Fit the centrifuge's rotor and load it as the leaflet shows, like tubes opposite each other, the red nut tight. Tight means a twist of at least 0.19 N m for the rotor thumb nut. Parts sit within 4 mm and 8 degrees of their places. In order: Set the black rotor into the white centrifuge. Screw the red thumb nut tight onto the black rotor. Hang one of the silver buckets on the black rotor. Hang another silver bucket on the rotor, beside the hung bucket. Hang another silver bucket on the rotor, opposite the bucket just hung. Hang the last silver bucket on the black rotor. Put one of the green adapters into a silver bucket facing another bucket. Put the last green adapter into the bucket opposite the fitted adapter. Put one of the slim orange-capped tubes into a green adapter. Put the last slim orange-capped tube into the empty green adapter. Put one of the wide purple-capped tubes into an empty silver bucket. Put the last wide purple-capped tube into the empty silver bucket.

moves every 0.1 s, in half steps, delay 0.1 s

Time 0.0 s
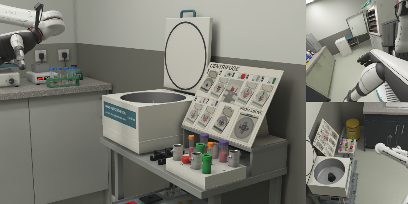C511 R371533582499559420400501502136t521485675i530648677m506649678r482650673l460647646e301489647

hold
Ri499500500m500498500
Ri497500500m500473498r500485502l500497502
Ri494500500m501437479r501441491l502469509
Ri493500499m502425446r502417458l509424494
Rm503448440r503433425l510416454
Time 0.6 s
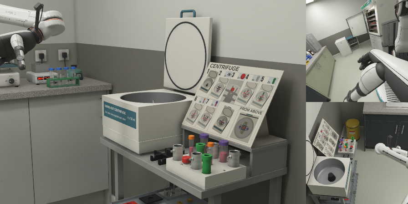C511 R371533582499559420400501502116t521484675i525648677m506597664r483604669l462623654e301489647

Rm502480460r502472437l506449436
Rr501496469l501488453
Rm500499491r501500493l500502480
Ri500501500r500500497l501502492
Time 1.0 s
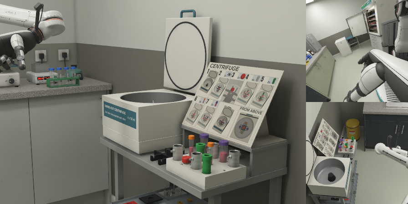C511 R371533582499559420400501502097t521484675i522643678m509562611r485557596l469554590e301489647

R502502502500498500500t500506501i500496500r500500498
R505508507502492502500t500511501i500490500
R511516513502486502500t500514501i500488500
R516522522502480502500t500513500i500489500
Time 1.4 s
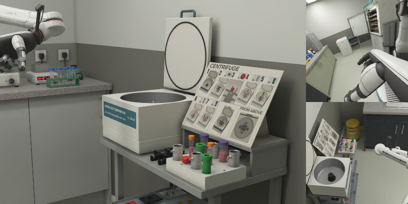C511 R372535583502560420400500498083t522493677i522635678m509562606r486557594l470556585e301489647

R523530528504472504500t500512500i500488500
R527534533505468507500t500512500i500489500
R529538535505466507500t500512500i500489500
R529538535505464507500t500511500i500488500
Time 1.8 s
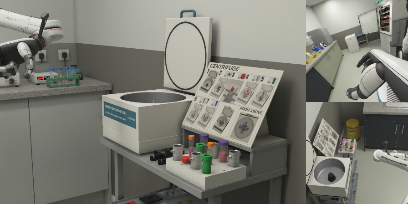C511 R378542589516562423403497478059t522510677i522620678m509562606r486557594l470556585e297489648

R529538533507464507500t500510500i500488500
R529538533507464507500t500510500i500490500
R531538533507462507500t500510500
R529536531507464507500t500502500i500495499m500500499
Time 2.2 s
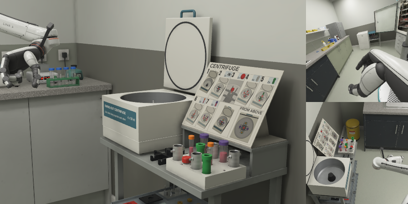C511 R386551597531566432412493453039t522523677i522606678m509561606r486557594l470556585e293489648

R527536531507464507500t501513498i501483497m500500496r500501497l500500497
R529536531505464507500t499503500i499500500m500501500r500501500l501500500
R529536531506462505500t500509499i500495499m500501500r500500499l500500499
R529536529507462507500t499496501i499508501m500500502r500500502l500500501
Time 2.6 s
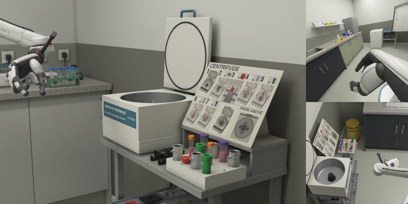C511 R393559605544570444428491431027t522532676i522599677m509562604r486557593l470556584e289489647

R531536529507464507500l500500501
R531534529507464507500i499506501m500500501r500500501
R533538531505464507500
R535540534505462507500
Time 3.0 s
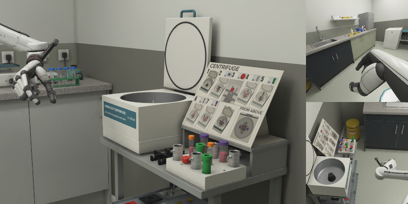C511 R402569613554575462452491413033t521529677i522604678m509562605r486557594l470556585e285489645

R537540536505462507500
R537540534507464507500
R537542534507464507500
R537540532505464507500
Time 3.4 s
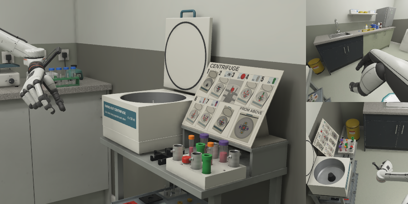C511 R409578621558579478474492404033t521529677i521604678m509562605r486557594l470556585e285489645

R537538532505462507500
R539538532505464507500
R537538532505464507500
R537540532505464507500
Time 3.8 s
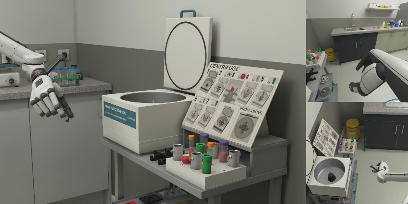C511 R418587629557582497501495400033t521529677i521604678m509562605r486557594l470556585e286489646

R533534527504468504500
R528526521504474504500
R522520516504478504500
R517514512502484502500
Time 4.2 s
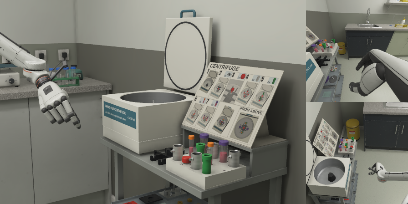C511 R424594636552585512523499403033t521529677i521604678m509562605r486557594l470556585e291489647

R509508507502490500500
hold
hold
hold
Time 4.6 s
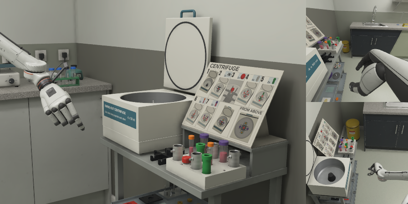C511 R426596638551585516530500404033t521529677i521604678m509562605r486557594l470556585e292489647

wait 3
R500498496
hold
hold
R498500500
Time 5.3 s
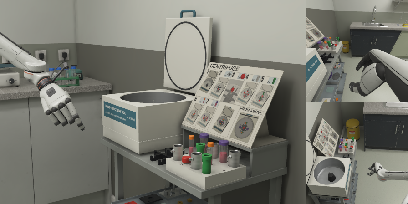C511 R426596637551585516529500404033t521529677i521604678m509562605r486557594l470556585e292489647

B501498501
B504493505
B508485510
B512477516
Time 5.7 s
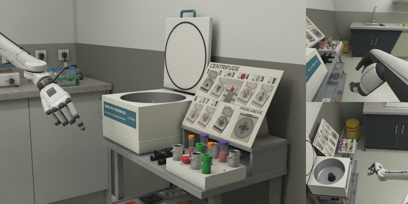C511 R427596637551585516530500405033t521529677i521604678m509562605r486557594l470556585e293489646

B516470521
B519464524
B523457529
B526452533
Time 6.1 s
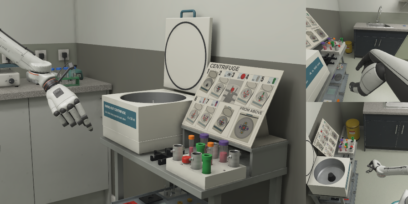C511 R437596633549585520538500407033t521529677i521604678m509562605r486557594l470556585e303489631

B528449536
B530445538
B532442541
B534439543
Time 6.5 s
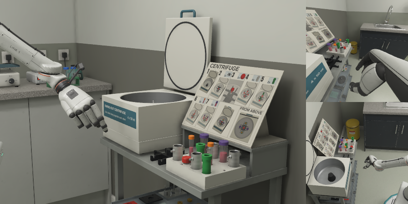C511 R453596629547585526548500412033t521529677i521604678m509562605r486557594l470556585e320489611

B535438543
B535439542
B534439543
B533440543
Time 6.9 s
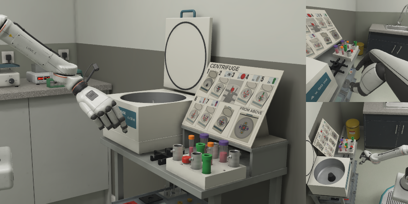C511 R469596626543585531558500418033t521529677i521604678m509562605r486557594l470556585e336489596

B532443540
B531446538
B528450535
B524454532
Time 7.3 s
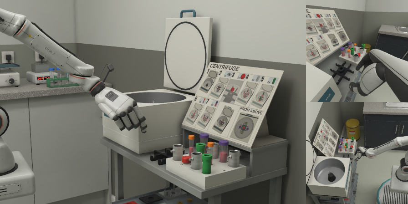C511 R485596626539585536567500426033t521529677i521604678m509562605r486557594l470556585e357489580

B521460527
B518466523
B514474518
B510481514
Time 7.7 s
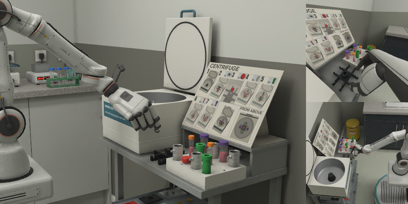C511 R497596626536585539573500432033t521529677i521604678m509562605r486557594l470556585e376489568

B506488509
B504495504
B511499500
B525500499
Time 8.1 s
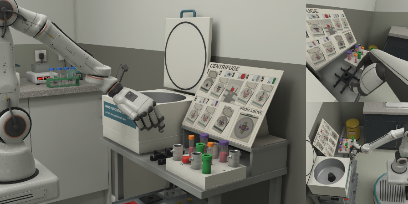C511 R500596627536585540574500433033t521529677i521604678m509562605r486557594l470556585e380489567

B538500499
B543500500
B537500500
B522500500
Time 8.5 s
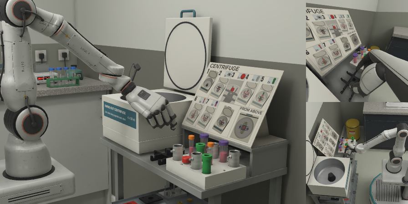C511 R513596636535585539574500433033t521529677i521604678m509562605r486557594l470556585e391489574

hold
hold
hold
hold
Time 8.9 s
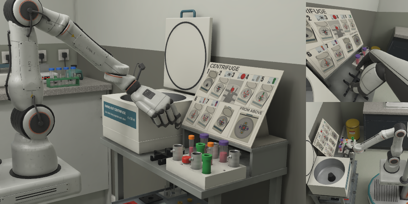C511 R515596637536585540574500433033t521529677i521604678m509562605r486557594l470556585e395489577

hold
hold
hold
hold
R500510498e500510500
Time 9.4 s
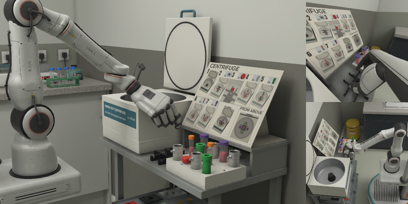C511 R516596637535585539574500433033t521529677i521604678m509562605r486557594l470556585e395489577

R500526500e500526500
R500542500e502540500
R500548500e502544502
R500548498e502542502
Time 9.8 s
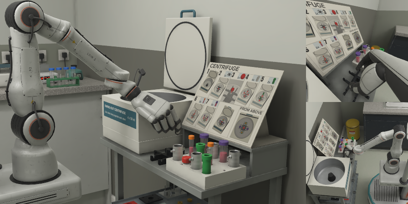C511 R516603638535585539574500433033t521529677i521604678m509562605r486557594l470556585e396494578

R498538498e498540500
R498526498e494538495
R500508500e494520495
hold
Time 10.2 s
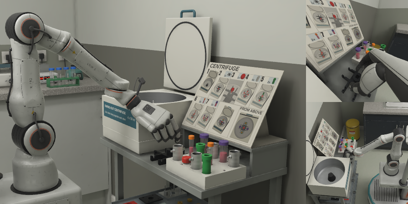C511 R516611637536585540574500433033t521529677i521604678m509562605r486557594l470556585e396502578

hold
hold
hold
R503504492
R506508484500502500500
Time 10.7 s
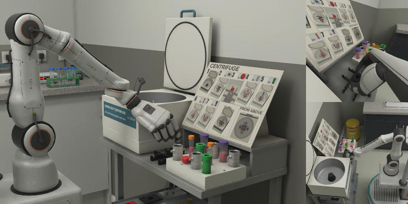C511 R516610637535585540574500433033t521529677i521604678m509562605r486557594l470556585e395503578

R508518481
R508528481500502500500
R505536486
R500538496t500505500i500497500
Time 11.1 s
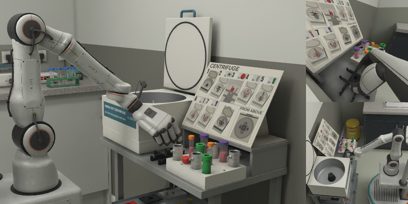C511 R517614634536585539573500432033t521529677i521604678m509562605r486557594l470556585e397503579

R498532500t500507500i500495500
R500520500i500495500
R500510498t500505500i500495500
Rt500504500i499495500
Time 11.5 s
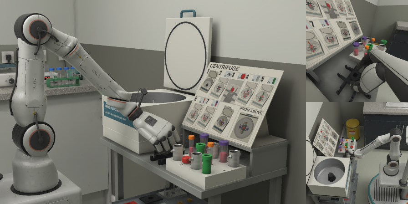C511 R518622633536585539573500432025t521535677i522600678m509562605r486557594l470556585e401503582

Rt500499500i499495500
Rt500504499i500495499
Rt501515497i502487497m500500497r500500497l501500497
Rt502524494i503478494m500499495r500500496
Rt502526493i504475493m500500495r500500496l501501496
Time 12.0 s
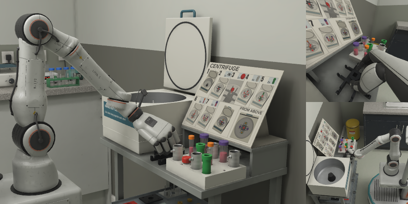C511 R518622633536585539573500432022t522536677i521598678m509562602r486557591l470556582e402503582

Rm500500495r500500496l501501496
R500500500500500500500m500500496r500500496
Rt502526493i503475493m500500496r500501496l501501497
Rm500500496r500501496l500501497
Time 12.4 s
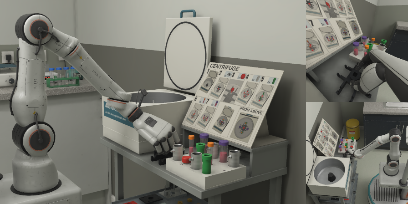C511 R518622633536585539573500432020t522537677i523596678m509562597r486557587l470557578e402503582

Rm500500496r500501496l500501497
Rm500500496r500501496l500501497
hold
Rm500501497r499501498l500501498
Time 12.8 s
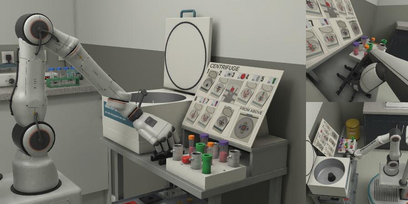C511 R518622633536585539573500432020t521537677i522595678m509562592r486558582l470558574e402503582

Rm500502498r499502498l500501498
hold
R498500500
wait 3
R498488504
R495472510
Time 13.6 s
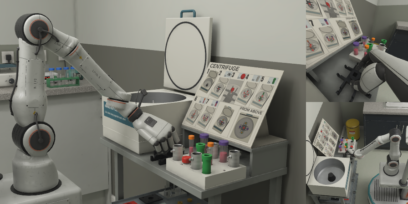C511 R517622633536585539573500432021t522537677i522596678m509564589r486560580l469559572e402503582

R495452514
R495434512
R497416506
R498398502t505526493r500501499
